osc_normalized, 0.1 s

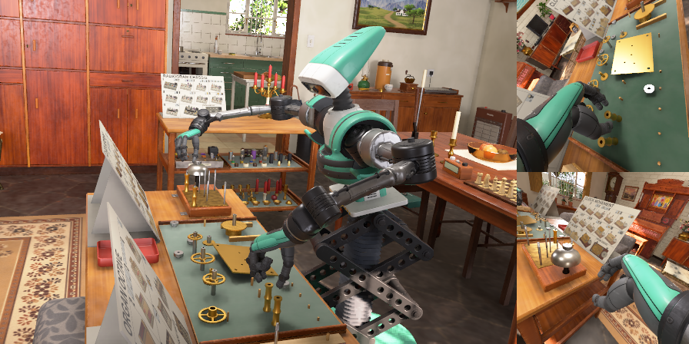R 591 -296 97, -6 52 -85, 71 62 33, 36, tips 15 21 124, 24 72 125, 7 72 126, -10 41 66, -21 40 59. L 411 625 85, 0 0 -100, -76 66 0, 31, tips 15 -23 124, 24 -70 126, 7 -70 125, -10 -40 66, -21 -39 59. Base. Camera 594 1579 595, -14 -95 -27, -99 12 8

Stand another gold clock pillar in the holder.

[0.000, 0.000, 0.000, 0.000, 0.000, 0.000, 0.25, 0.000, 0.000, 0.000, 0.000, 0.000, 0.000, 0.000, 0.000, 0.000, 0.000, 0.000, 0.000, 0.000, 0.000, 0.000, 0.000, 0.001, -0.034, 0.000, 0.000, 0.000, 0.34, 0.000, 0.000, 0.000, 0.000, 0.000, 0.000, 0.000, 0.000, 0.000, 0.000, 0.000, 0.000, 0.000, 0.000, 0.000, 0.000, 0.000, 0.000]
